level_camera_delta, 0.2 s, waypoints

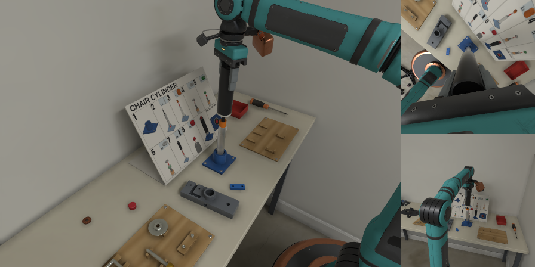R 91 339 718, 0 100 0, -43 0 91, 48. Base. Camera 1455, 2 60 80, 100 -3 0

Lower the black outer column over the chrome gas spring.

R500541500500500500490 B500500500
